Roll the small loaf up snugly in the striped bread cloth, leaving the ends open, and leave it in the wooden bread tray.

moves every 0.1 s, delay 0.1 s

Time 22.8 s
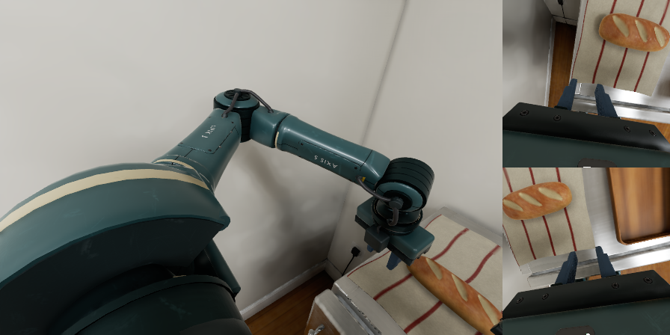C533 R591601274523597512546500411035e607533199 L566602320523597512546500411035e492540356 E558534

hold
E498500
E484502
E458507
E424514
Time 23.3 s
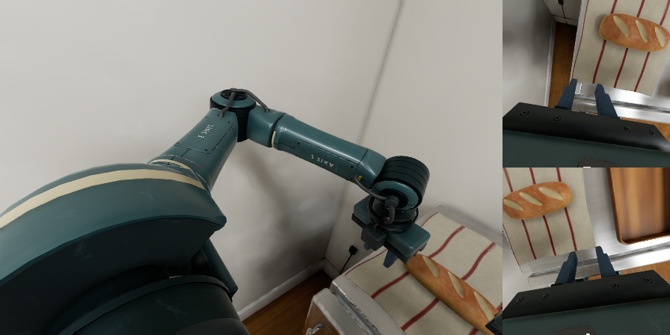C534 R589601279522597513551500414035e608533205 L561602324522597513551500414035e485539355 E555534

E391520
E366525
E351527
E349528
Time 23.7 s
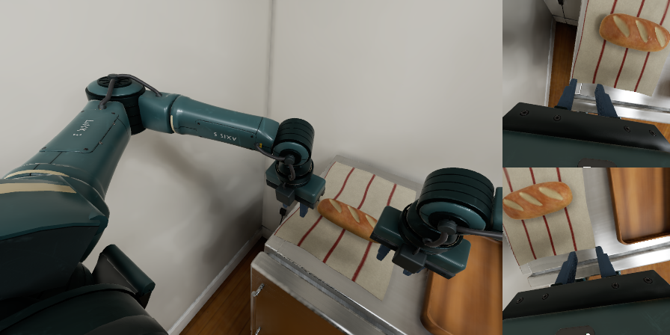C539 R553599318513597522586500449035e606531262 L507600344513597522586500449035e425537334 E527540

E360526
E382522
E415515
E450509
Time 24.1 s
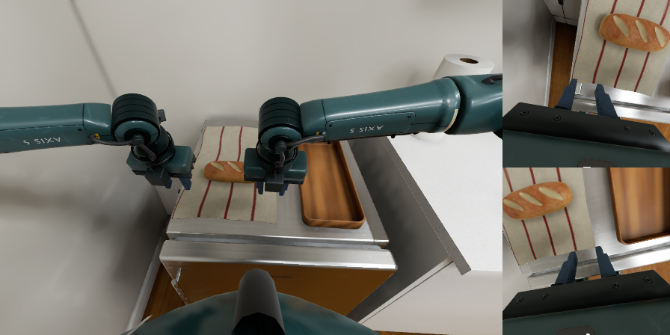C545 R500597335500597526600500500035e574529314 L448598334500597526600500500035e382535284 E496545

hold
hold
hold
hold
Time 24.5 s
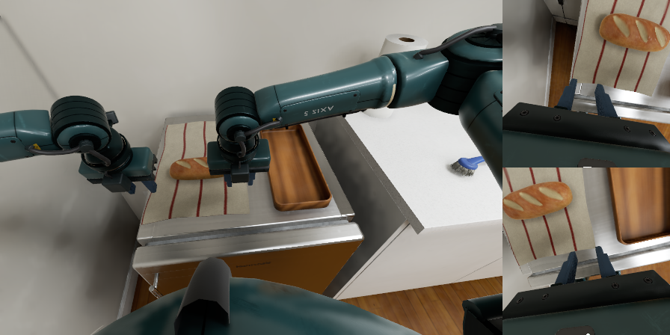C546 R492597335498597526600500509035e567529320 L439598330498597526600500508035e378535275 E491546

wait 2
R499510501 L499510500
R498521502 L498521500
R497535502 L497534501
R496542503 L497541502
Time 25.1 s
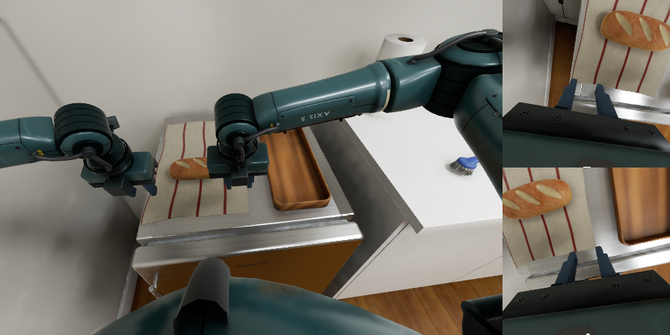C546 R491603336498597526600500509035e565534321 L439603330498597526600500508035e378539275 E491546

R496540503 L498539501
R497531502 L498530500
R499522501 L499522500
R500518500 L499518500
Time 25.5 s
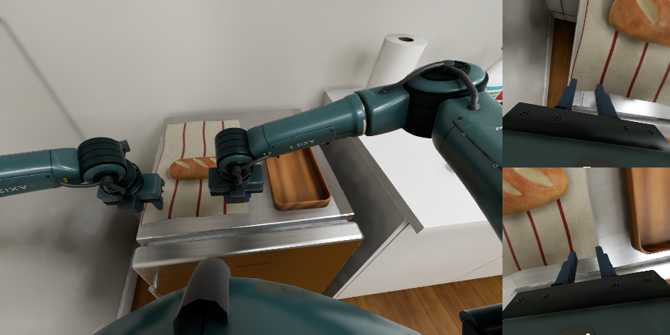C546 R490618337498597526600500509035e563541321 L438618330498597525600500509035e379545276 E491546

R500515500 L500515500
R499514500 L500514499
R500509500 L500508500
L500503500
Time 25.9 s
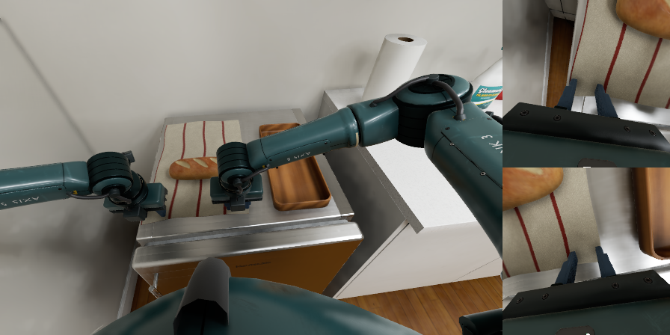C546 R490624337498596526600500509035e562544321 L438624330498597526600500509035e380547276 E491546

R501504500499500500500
hold
hold
R499504499499500500493 L501503500500500500493
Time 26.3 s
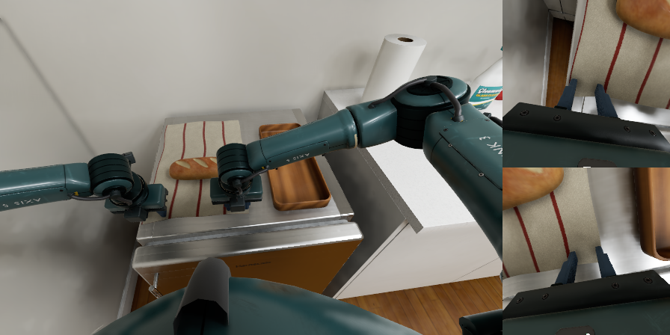C546 R490624337498596526600500509035e562544321 L438624331498597526600500509035e380547276 E491546

R498504499 L502503500
R497504499500500500493 L503503500499500501493
R497504500 L503503500499499501493
R497504500499500500493 L503503500499499500493
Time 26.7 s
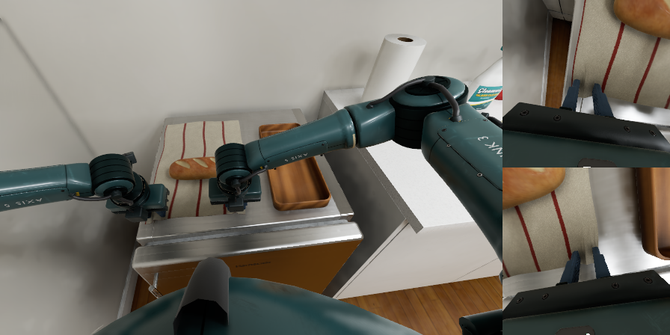C546 R489624337498596526600500509023e560544321 L439624331498597526600500508022e381548277 E491546

R496504500 L503503500500500500493
R498504499499500500494 L502503500500500500493
R499504499500500500500
R500504500500500500497 L500503500499500500497
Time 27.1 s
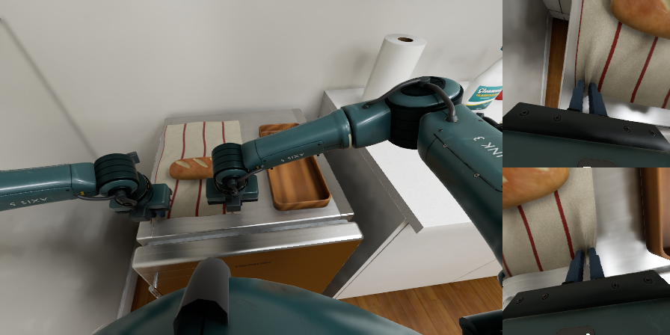C546 R487624337498597526600500509010e560545321 L440624331498596526600500509011e381548278 E491546

hold
R501504500499500500497 L499503500499500500497
hold
hold
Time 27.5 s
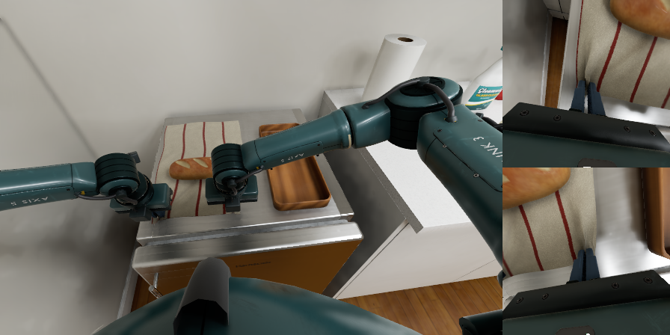C546 R487624337497597526600501509002e560545321 L441624331498597526600500509007e381548278 E491546

R502503499
R502499497500500499497 L499498497500500501497
R502494495 L499494495
R502490495 L499490494
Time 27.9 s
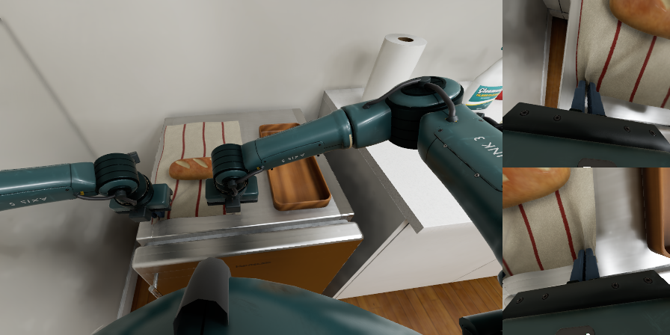C546 R487623335497597526600500509002e560544321 L441623329498597526600500509007e381547277 E491546

R502489495 L499489494
R502493497 L499493496
L498497499
L498499500
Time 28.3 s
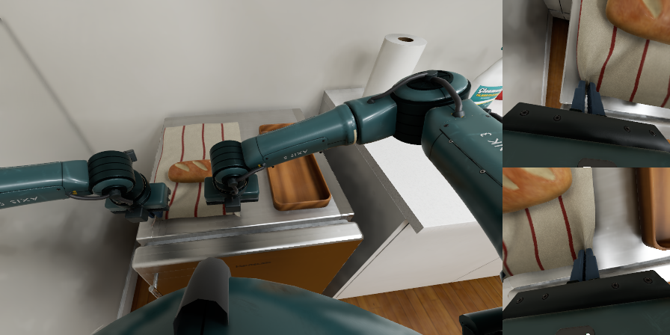C546 R487620334497597526600500509002e560543321 L441620328498597526600500508007e380546276 E491546

hold
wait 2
R502499493498500500500 L499500493497499500500
R503499484495500499500 L500500484494499500500
R504499473491500499500 L501499474491500499500e498496497
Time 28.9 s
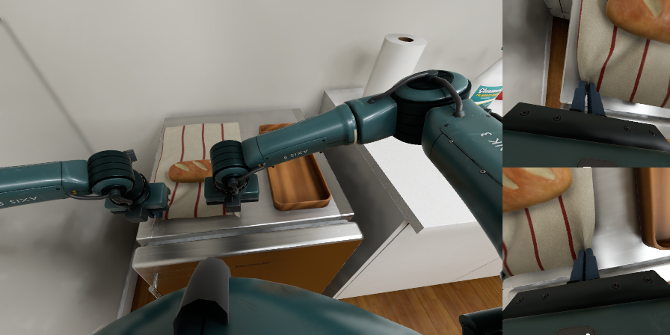C546 R488620332497597524600501509002e561543321 L441620326498597523600500509007e380546276 E491546

R505499466489500498500 L502499467489500499500e496493496
R506499462487500498500 L502499462487500499500e496496495
R506499460486500498500 L502499460486500499500
R505499460486500498500 L502499461486500499500
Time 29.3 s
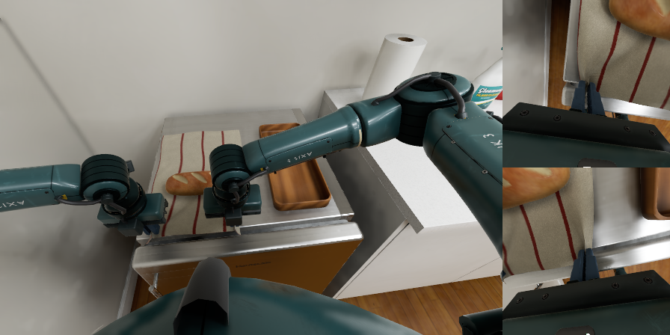C546 R489620318498600508600501509002e562544321 L442620312500600508600499509007e378545274 E491546

R505499462487500498500 L502499463487499500500
R505499469490500498500 L502499470490499500500
R504498478492500499500 L501498478492500500500
R502491493493500499500 L499491493493500500500
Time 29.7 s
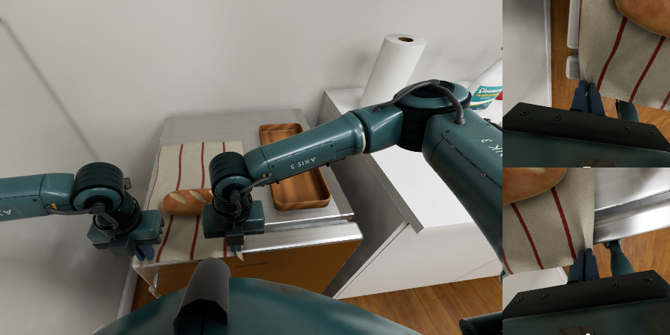C546 R490620304500600492600501509002e563546321 L444619299501600492600499509007e377545272 E491546

R501483507494500499500 L498483507493500500500
R500474521493500498500 L497474521492500500500
R499469530491500498500 L495469529491500500500
R498470537489500498500 L494469536490500500500
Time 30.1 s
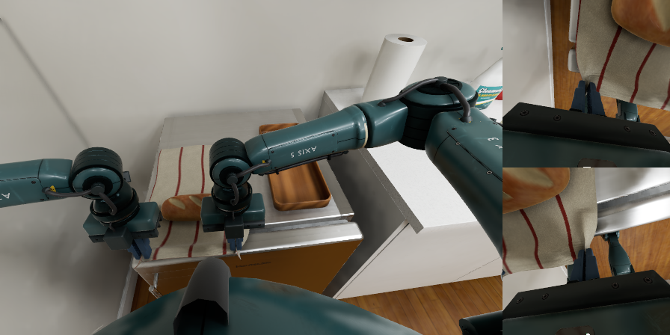C546 R490613307501599484600501509002e564544321 L443613302502599484600499509007e378543275 E491546

R497475541489500499500 L494474541489500500500
R497483544489500499500 L494481544489500500500
R497490544490499498500 L494490543490500500500e528495528
R497500542490499498500 L494499541490500500500
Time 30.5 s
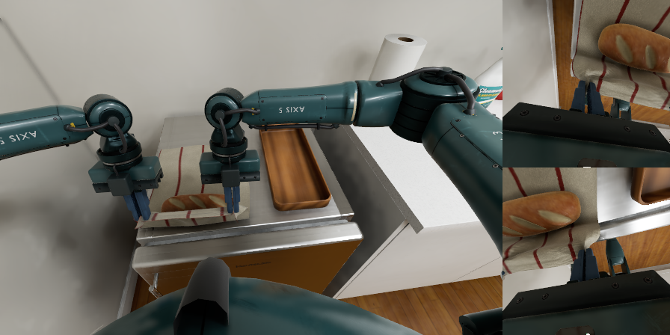C546 R488603325502595467600501508002e558542322 L442602320503595468600500509007e389539286 E491546

R497508538491500498500 L494507538491500500500
R499515532492500499500 L495514532492501500500
R499519525494500499500 L495517525494501500500
R500521519496500499500 L496519518496500500500
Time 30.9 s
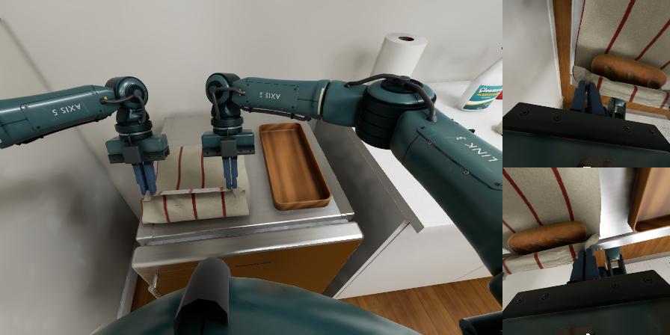C546 R487606339503590456600501509002e545547321 L441606334504590456600500509007e402543296 E491546

R500520515498500499533 L496519514498500501528
R500514513 L497513513
R500507512500499500500 L498506512
R499502512 L499501512500500500500
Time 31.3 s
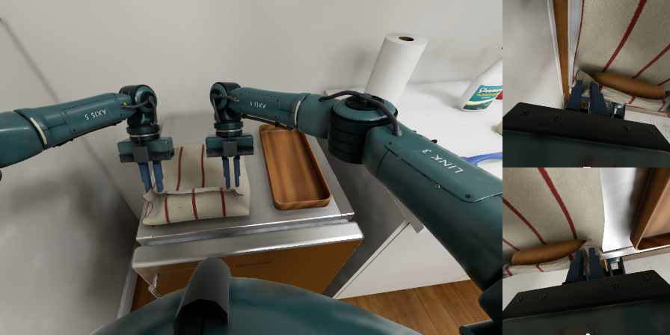C546 R487612346504588453600500508020e536551319 L439612340504588453600500509025e410546299 E491546

R499501512 L498500512
R498497510504500500500 L499497510504500500500
R499493509508500501500 L499494509508500501500
R499488511513500502500 L499488511513500501500
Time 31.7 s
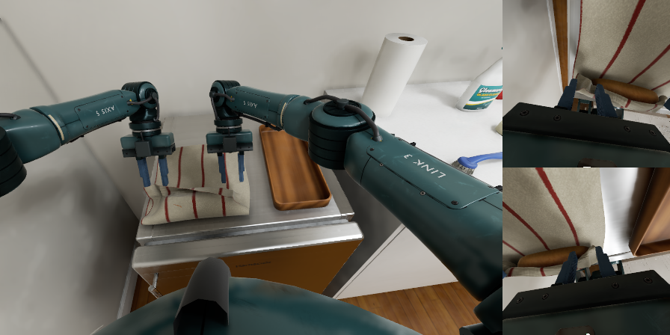C546 R486612350504590456600500509035e534549318 L439612345504590456600500509035e411546299 E491546

R499487515517500502500 L499486516517500502500
R498491527522501502500 L497491526522500502500
R497498539526501503500 L494498538526501503500
R497508551530500503500e507491502 L492507551530501503500
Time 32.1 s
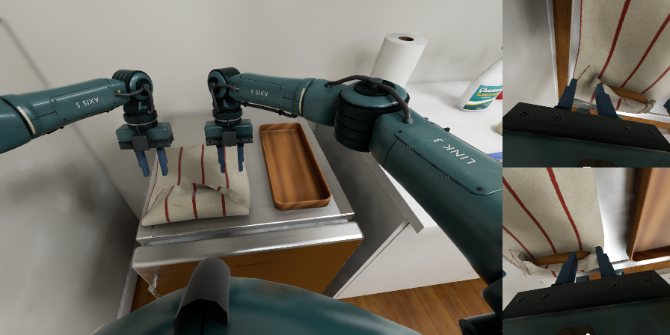C546 R486608359502598482600500509035e543543321 L438608354502598481600500509035e404541297 E491546

R497515559532500503500e502498500 L491513559532500503500
R497517560531500503500e497504499 L491516559531500503500
R496516556529500503500e494508498 L491515556529501503500
R497513548525500503500 L492512547526501502500
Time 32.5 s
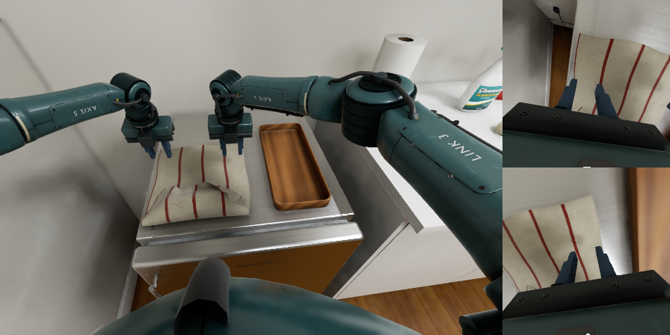C546 R485613382498597525600500509035e542544321 L435613377498597525600500509035e405544297 E491546

R498511539521501503500 L494509538521500502500
R499509527516501502500 L496509527516500502500
R499510517511500501500 L498509518511500501500
R500512510 L498512509
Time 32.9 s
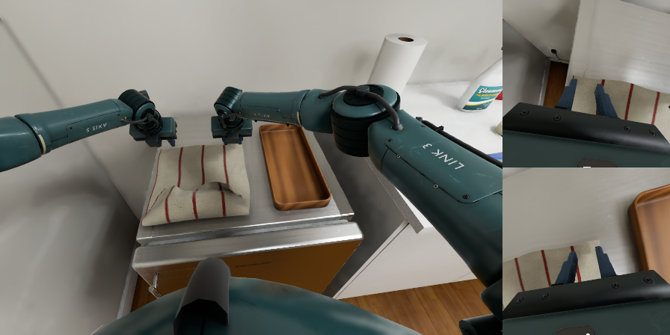C546 R484617396495587548600500509035e540547320 L433616390496587548600500509035e407547297 E491546

R500514505 L498514505502500500500
R500515501 L500515502
R500514500 L500514500
R500510499 L500508499
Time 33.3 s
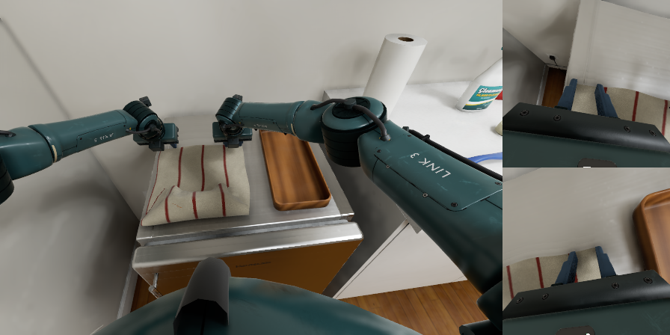C546 R484621399495585553600500509035e536552319 L432622393496585553600500509035e409552298 E491546

hold
hold
hold
R499507499499500500493 L501503502500500500493
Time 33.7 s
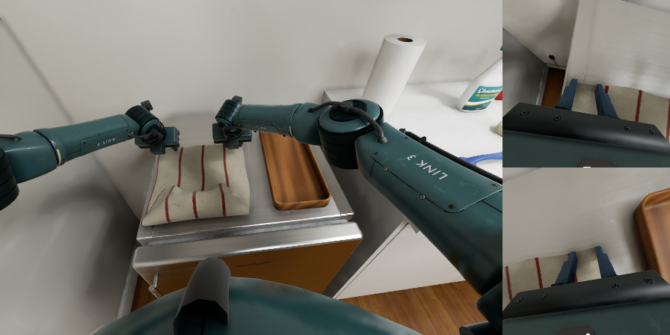C546 R484622400495584554600500509035e536552319 L432624393496585553600500509035e409552298 E491546

R498505499 L503503502
R496504499499500501493 L504503501499500500493
R496504499499500501493 L502503501499500501493
R495504499499500500493 L504503501
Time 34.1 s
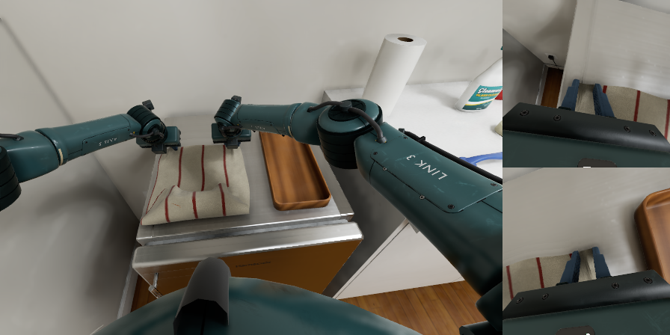C546 R483621399495584554600500509021e535552319 L434623394496585553600500509021e410552298 E491546

R495504498499500500493 L503503501500500500493
R497504498499500500493 L503503500
R499504499 L501503500499500500496
R500504500499500500497
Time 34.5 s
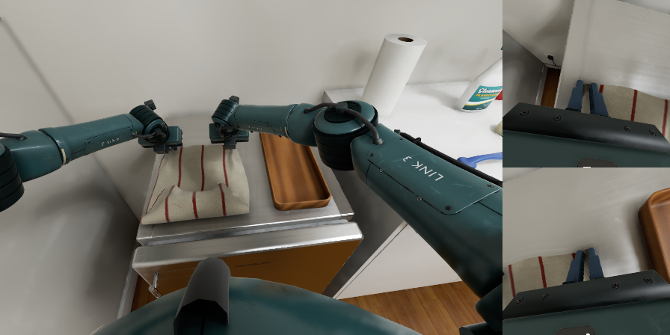C546 R482621399495584554600500509010e534552318 L435623394496585553600500509010e411552299 E491546

L500503500499500500497
R500504499499500500497
L500503500500500500497
R500504499
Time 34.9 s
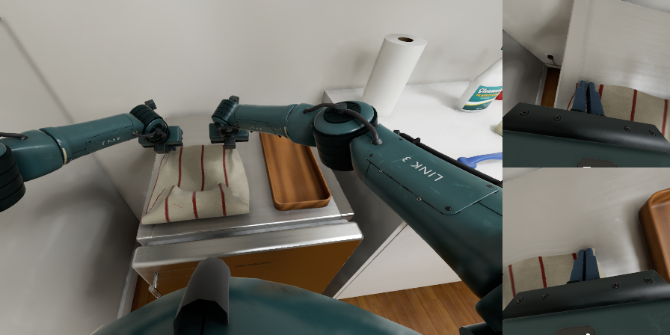C546 R482621399495584553600500509002e534552318 L435623394496585553600500509002e411552299 E491546

hold
R500504499499500500497
R500503499 L500502500
R500498497 L500497498
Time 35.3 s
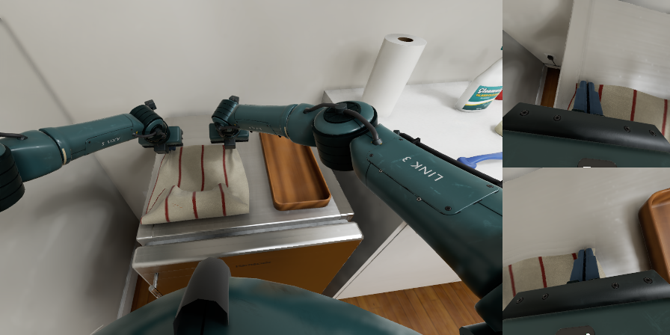C546 R482621399495584553600500509002e534552318 L435623394496585553600500509002e411552299 E491546

R501492495 L500491496
R501484495 L500484495
R501480494 L500481494
R501482495 L501483494
